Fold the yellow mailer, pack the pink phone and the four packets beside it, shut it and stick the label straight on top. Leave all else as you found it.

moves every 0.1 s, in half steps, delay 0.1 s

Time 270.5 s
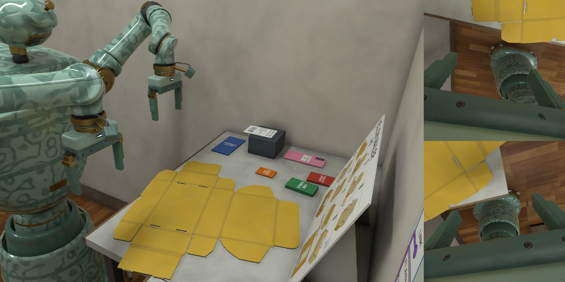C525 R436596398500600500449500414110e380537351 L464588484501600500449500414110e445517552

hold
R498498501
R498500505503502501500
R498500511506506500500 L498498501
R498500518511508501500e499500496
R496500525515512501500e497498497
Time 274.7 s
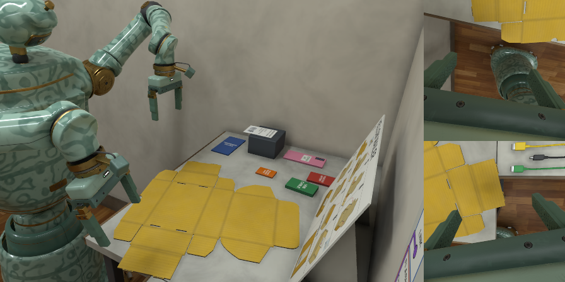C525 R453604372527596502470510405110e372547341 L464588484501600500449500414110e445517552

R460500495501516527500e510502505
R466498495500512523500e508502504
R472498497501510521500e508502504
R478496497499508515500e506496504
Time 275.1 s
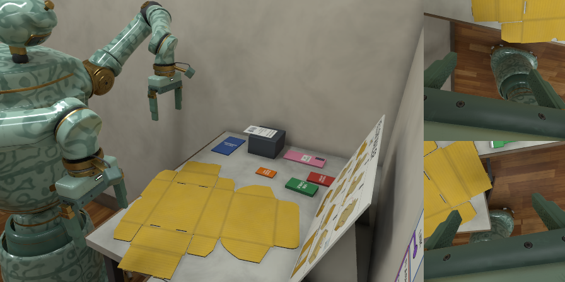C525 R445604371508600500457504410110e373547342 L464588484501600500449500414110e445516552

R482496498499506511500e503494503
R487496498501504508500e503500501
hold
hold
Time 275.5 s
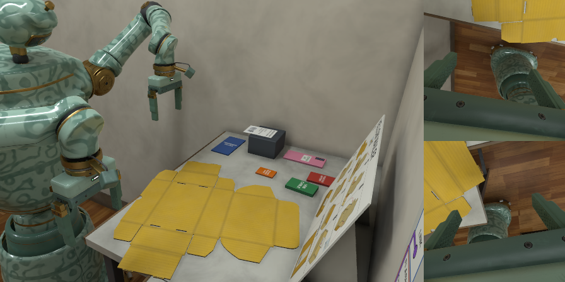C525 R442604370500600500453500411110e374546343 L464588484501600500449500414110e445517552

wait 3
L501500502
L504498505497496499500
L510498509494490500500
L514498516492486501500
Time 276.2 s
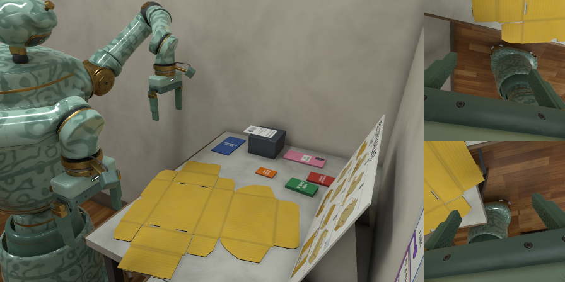C525 R442604370500600500454500411110e374547343 L465588485501600499450500413110e445517553

L520500521488482502500e487522536
L524500526486476503500e485530543
L526504527482472504500e483540550
L526510527479472505500e484552552
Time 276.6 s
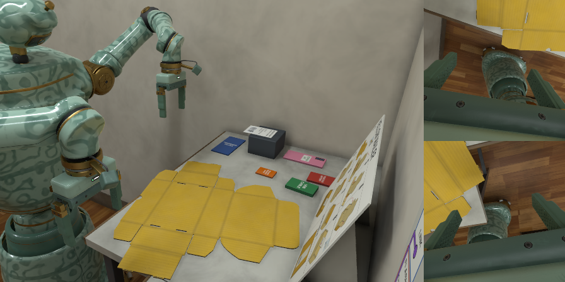C525 R442604370500600501454500411110e374547343 L469588489500600490462491408110e443522561

L525516523477472508500
L523524518474472511500
L519532506473472513500
L513538494472476516500e505592528
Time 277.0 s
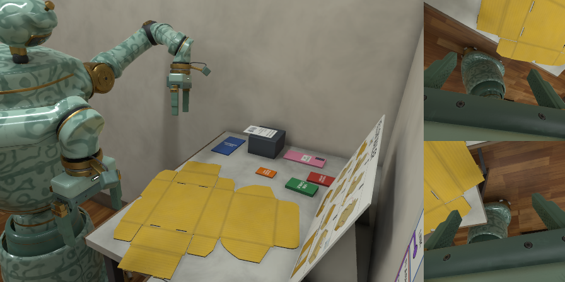C525 R442604370500600501454500411110e374547343 L475592494498596472484472405110e440537572

L509542476472482518500e516600516
L503544459475488519500e526604502
L497540442477494520500
L492534427482502521500e546592467
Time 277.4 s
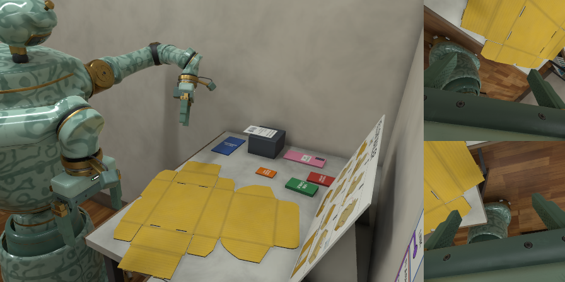C525 R442604370500600500454500411110e374546343 L477601489491587452502452412110e443558576

L487528418486510520500e555578450
L483518413490516514500e557562438
L478514410495520510500e560542427
L473506408502522506500e563522417
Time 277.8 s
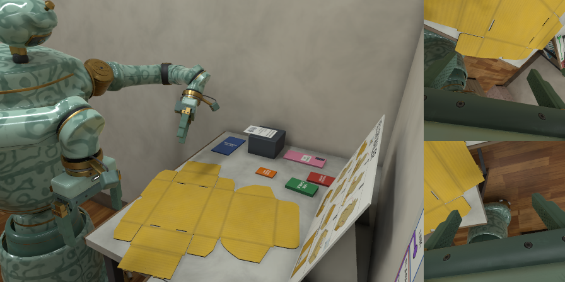C525 R442604370500600500454500411110e374547343 L475607472475579444504443418110e455576566

R498500501 L470502411506526500500e562504409
L470500417511528494500e557486407
L472498425515526489500e550470405
L475496434518524485500e542458405
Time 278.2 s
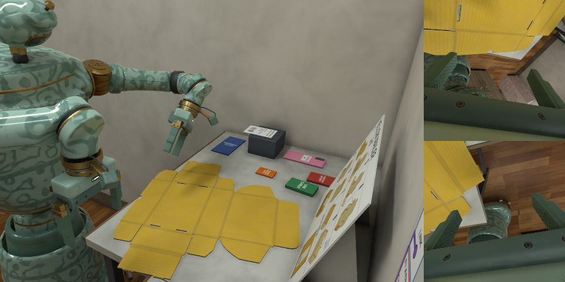C525 R442604370500600500454500411110e374547343 L469609452464581454489447416110e468578546

L482496447521522480500e533446411
L487494456522520478500e524438416
L495494466521516476500e514434423
L502492474521514474500e505432435
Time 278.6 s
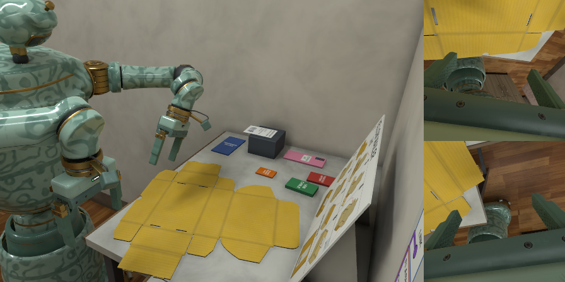C525 R442604370500600500454500411110e374547343 L465608440469591473468464412110e476567526

L509490482520510472500e499436441
L513488487519506475500e495440447
L514488491518506477500e492448458
L515488495514504478500e490454465
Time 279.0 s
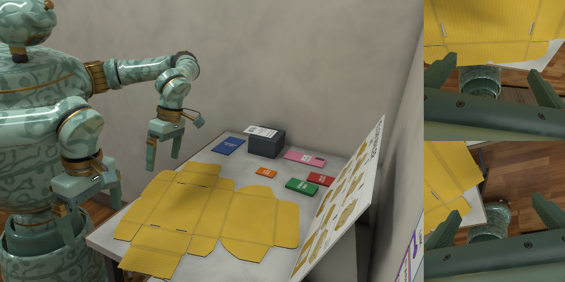C525 R442604370500600500454500411110e374547343 L467606435486599490456485411110e476553513

L512490498511502483500e490462478
L510492499507502489500e492474484
L506494500504500492500
hold
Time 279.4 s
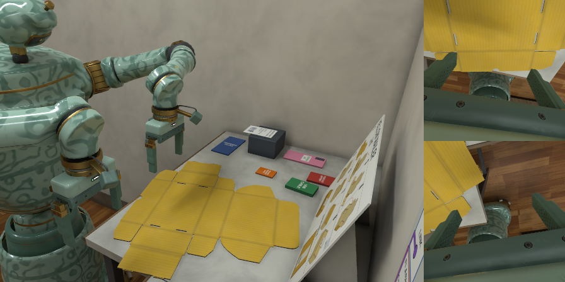C525 R442604370500600500454500411110e374547343 L470604434498600499453499412110e474544507

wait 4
L498498501
hold
L498498501
hold
L498498501
hold
B502500505
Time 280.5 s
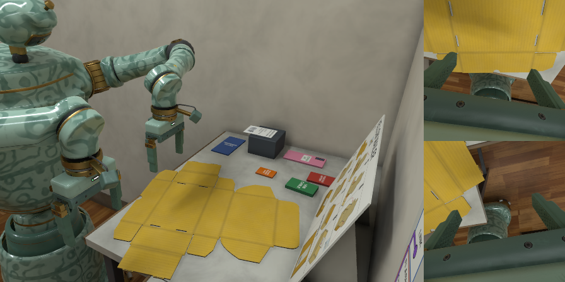C525 R442604370500600500454500411110e374547343 L470604434500600500454500411110e474544506

B506499515
B510499526
B513499535
B515498541
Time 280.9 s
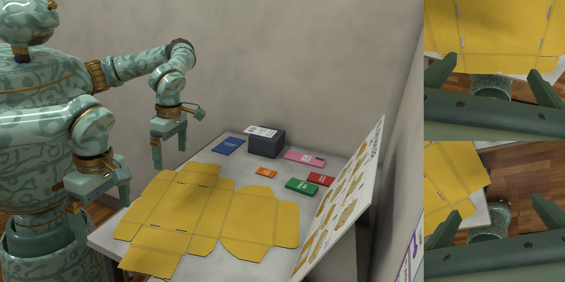C525 R448604373500600501457501409110e382547343 L473604438500600500458500409110e474544511

B517498545
B517499545
B515499540
B511499531
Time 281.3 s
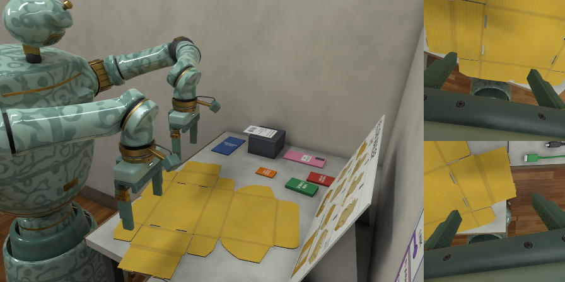C525 R466604384500600501470500405110e404547345 L483604452500600500470500405110e474544523

B507499520
B504499509
hold
hold
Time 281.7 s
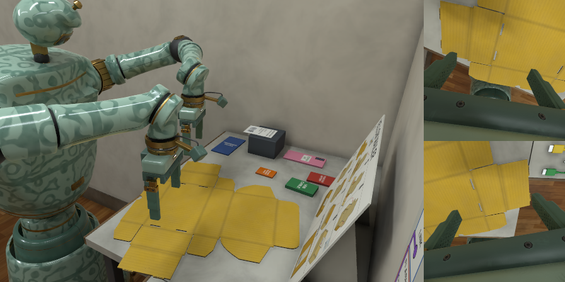C525 R475604390500600500476500403110e416546347 L487604459500600500476500403110e474544530

hold
hold
hold
R523530500502500499487 L499544473500500500480
R547560501504500499473 L498590446500500500460
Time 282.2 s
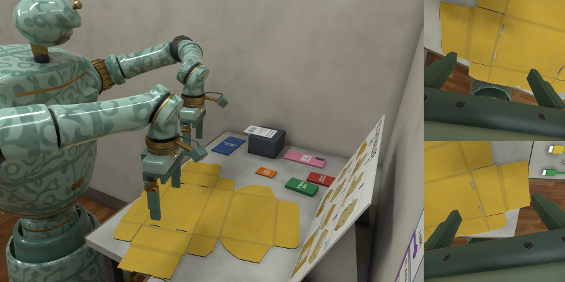C525 R475604390500600500476500403110e416547347 L487604459500600500476500403110e474544529

R556576498504500499500 L500612437
R556574498506500498487 L499600441
R556572502505500496500 L496562463
R551566502503500497500 L495522487
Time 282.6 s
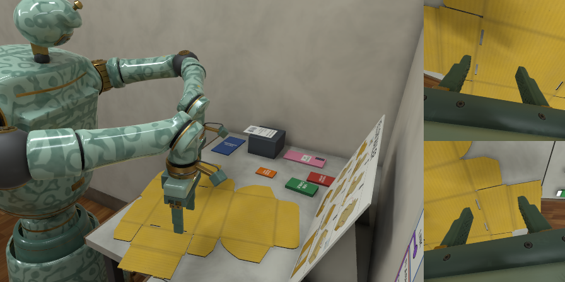C525 R486618390500600504476504403070e423557352 L487625446499600501476501403070e477556516

R530542502
R511516501
hold
L500498500
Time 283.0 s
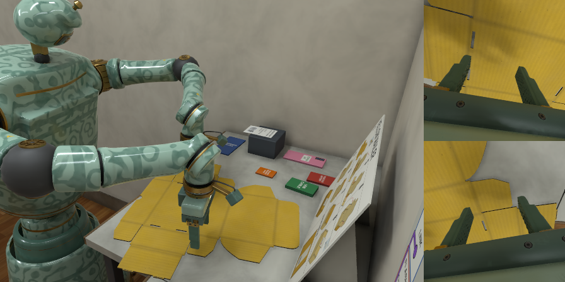C525 R493628390501600506476506403070e427564357 L487628445500600500476500403070e477558515

R498502501 L500502500
R499522498 L500520500
R501540497 L498540501
R502540499 L498538501
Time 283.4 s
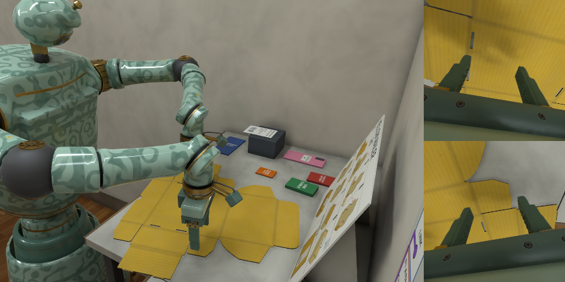C525 R493630390501600506476506403070e427565357 L487629445500600500476500403070e477559514

R500528500 L500526500
R497514499 L498516501
R498510501 L498510501
R500508500 L498506501
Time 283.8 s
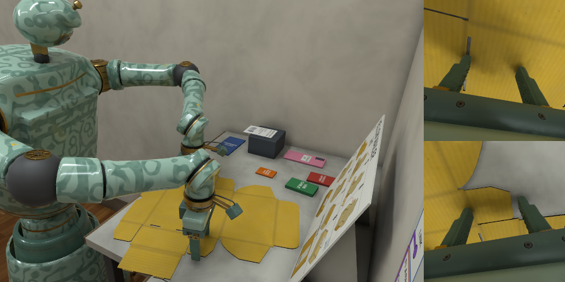C525 R493637390501600506476506403070e427569358 L487636445500600500476500403070e478563514

R500506500 L498506501
R500508500 L500508500
R500510500502498499500 L500508500
R500510500502498499500
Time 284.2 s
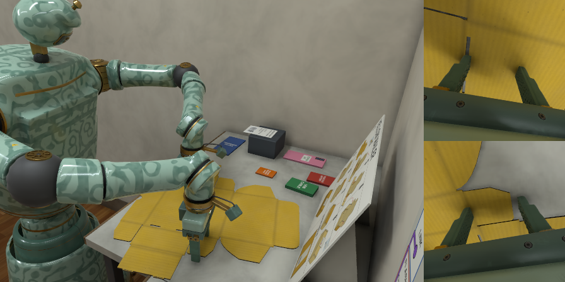C525 R494637390501600505476505403070e427570358 L487638445500600500476500403070e478564514

hold
hold
R503506514 L500514500
R507500525 L500520500
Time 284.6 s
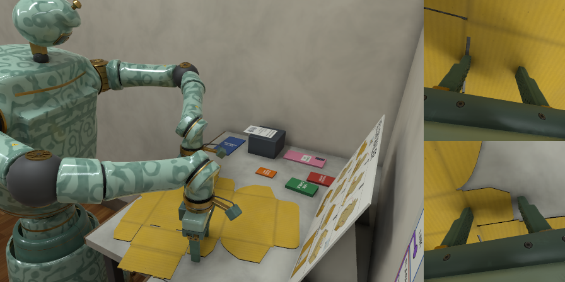C525 R493637390501600505476505403070e427570358 L487638445501600500476501403070e478564514

R507500525 L500522500
R504498511
R504494511
R504486511
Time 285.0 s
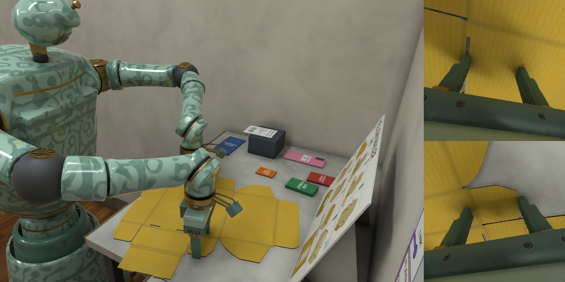C525 R494637392501600504476505403071e429570360 L487638445501600501476501403070e478564514

R505478513
R505472515
R505466521
R508462529506500498500
